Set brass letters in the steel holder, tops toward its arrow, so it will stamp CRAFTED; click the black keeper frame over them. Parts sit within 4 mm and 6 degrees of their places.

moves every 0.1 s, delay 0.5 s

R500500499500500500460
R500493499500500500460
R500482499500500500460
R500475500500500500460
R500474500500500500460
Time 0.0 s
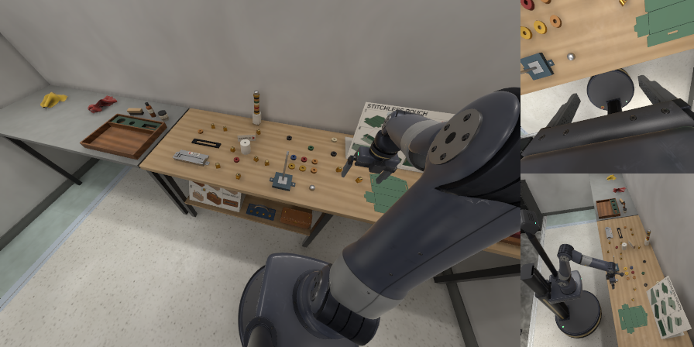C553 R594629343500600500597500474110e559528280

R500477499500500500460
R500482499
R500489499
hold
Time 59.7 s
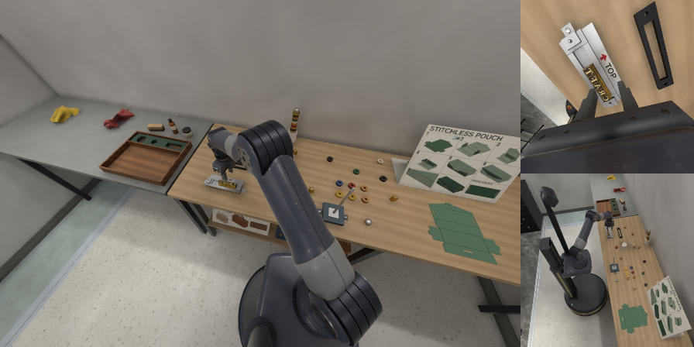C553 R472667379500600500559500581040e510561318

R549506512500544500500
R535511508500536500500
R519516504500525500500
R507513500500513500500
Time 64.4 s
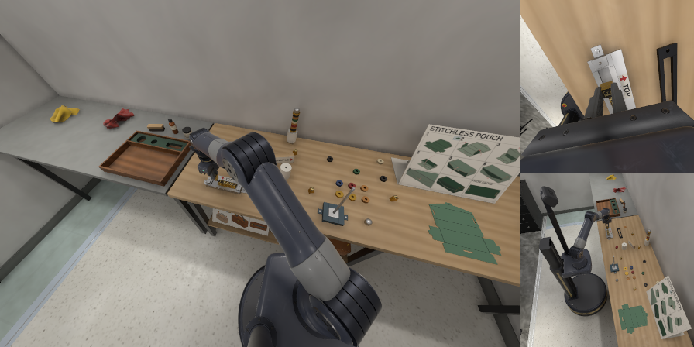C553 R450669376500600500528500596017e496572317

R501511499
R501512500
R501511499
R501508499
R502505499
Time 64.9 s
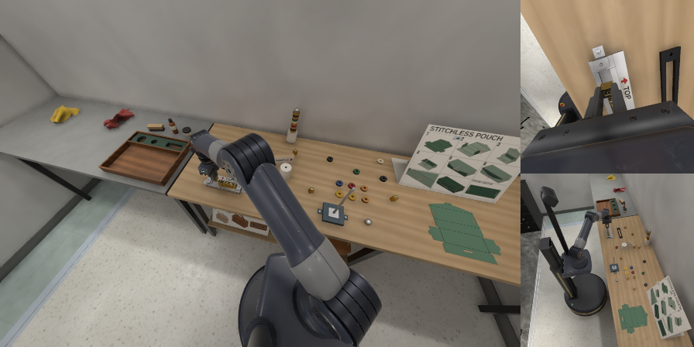C553 R449671376500600500528500596017e496573317

R503504499
R503503499
R503503499
hold
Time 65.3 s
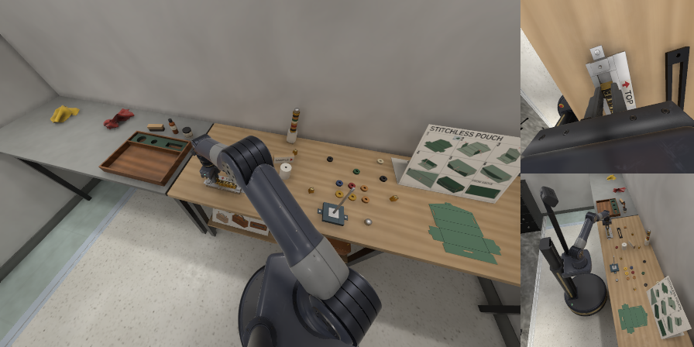C553 R449676376500600500528500596017e495575318

hold
R501501499500500499513
hold
R501501499
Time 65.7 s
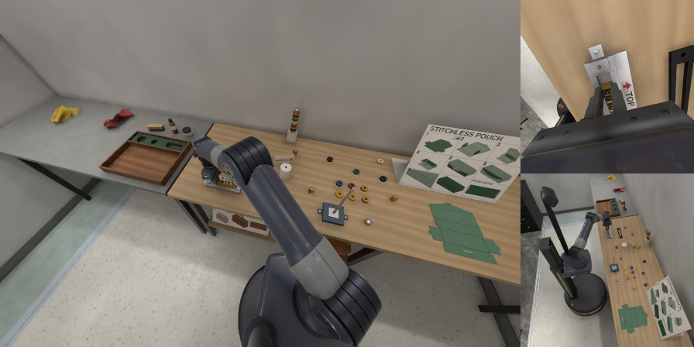C553 R450678376500600500528500596017e495575319

hold
R503490499500500501510
R506475499
R520468497
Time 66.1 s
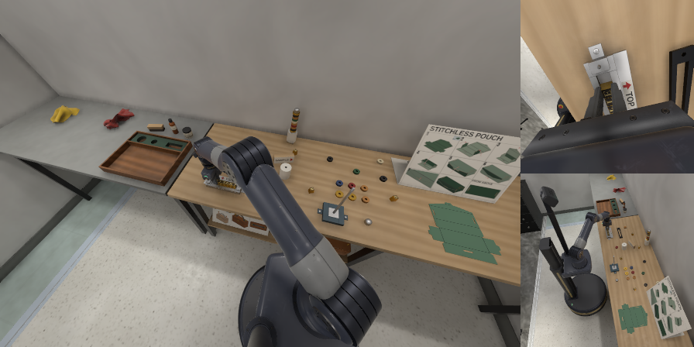C553 R450678376500600500528500596024e495576319

R540474495
R555484494
R562493493
R563498493
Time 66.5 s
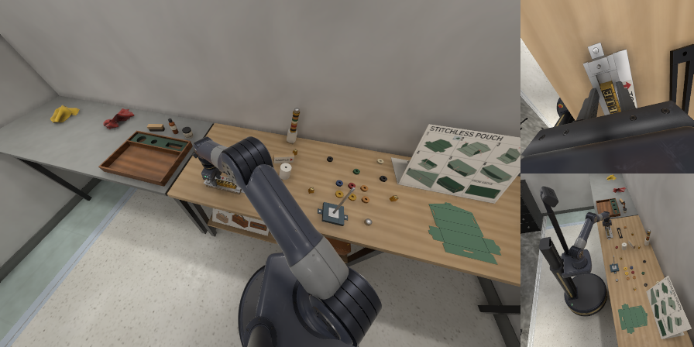C553 R451676375500600500528500596040e496572318

R563499493500500499500
R561499493
R562499493
R563499493
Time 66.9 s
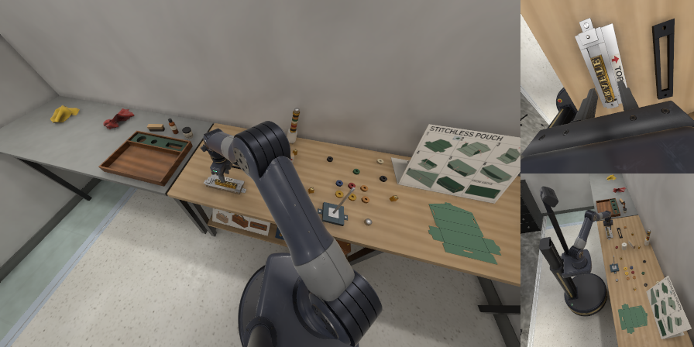C553 R469666373499600500528500596040e509558315

R562499493
R562499492
R561499493
R563500493
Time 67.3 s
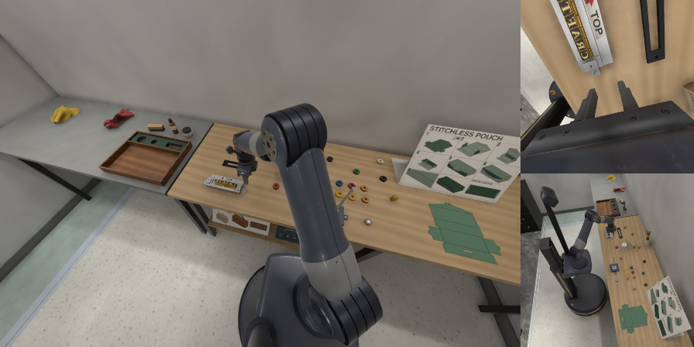C553 R496666370500600500528500596040e522549313

R562500493
R562499492
R562499493
R562499493
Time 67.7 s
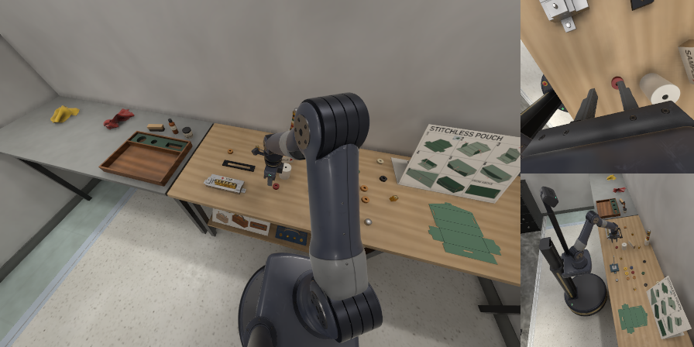C553 R523666366500600500528500596040e536544311

R563499493
R563499492
R562500493
R563500493
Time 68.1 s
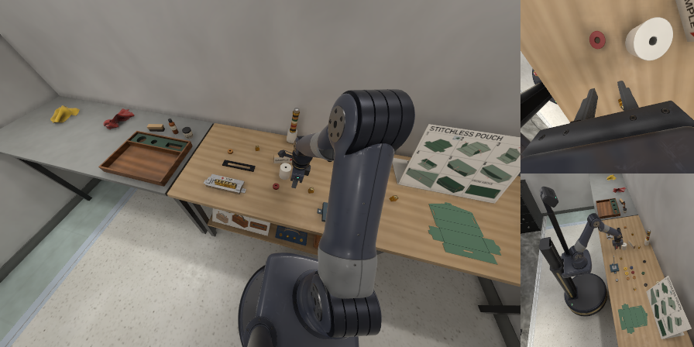C553 R550666363500600500528500596040e550542310

R561499493
R562499493
R560500493
R562500493
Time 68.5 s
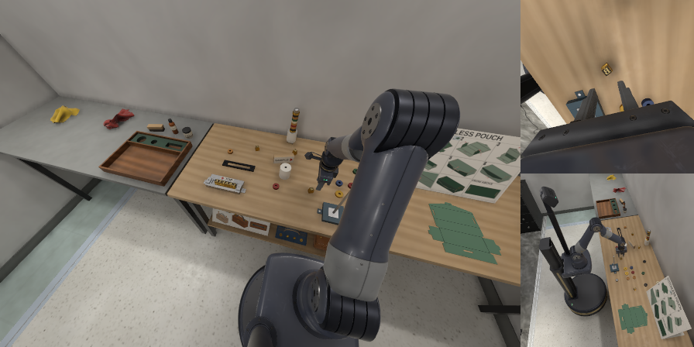C553 R577666360500600500528500596040e564543308

R562500493
R561499493
R561499493
R561499493
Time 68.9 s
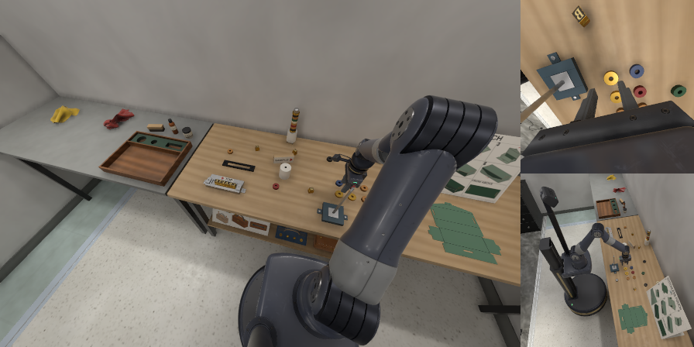C553 R604666357500600500528500596040e577547306

R562500492
R554503493
R545509494
R530513497
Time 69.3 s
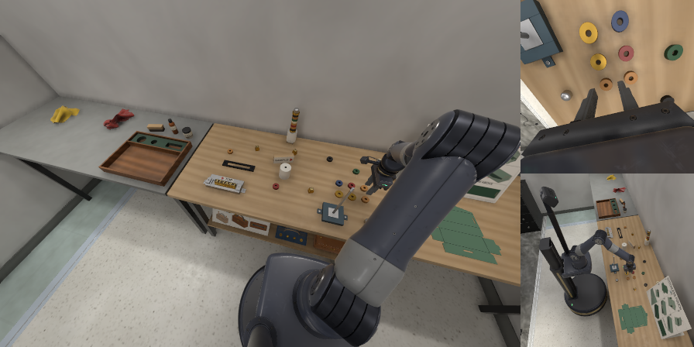C553 R631666353500600500528500596040e591554305

R514515498
R503511499
hold
R499500500
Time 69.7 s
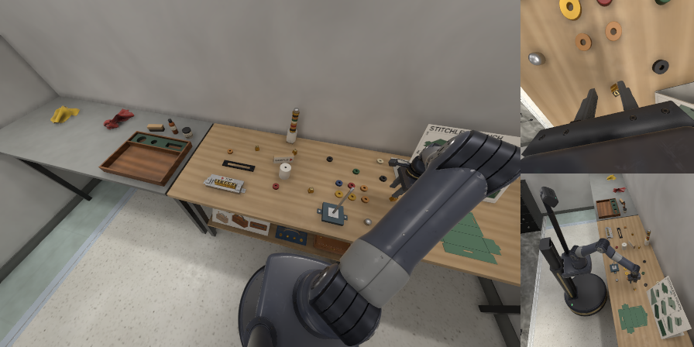C553 R656667350500600500528501596040e603565304

hold
hold
hold
hold
